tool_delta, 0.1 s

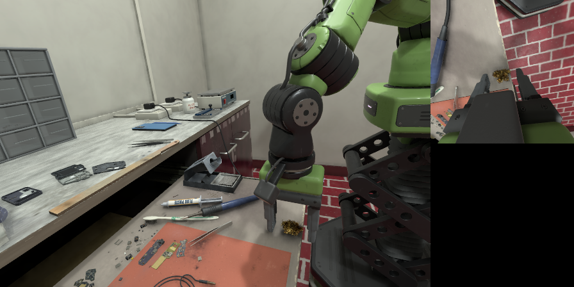R 108 289 325, 2 100 5, 88 0 -47, 60. Camera 309, -4 33 94, 99 11 0

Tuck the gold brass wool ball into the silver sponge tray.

R500500500500499500460
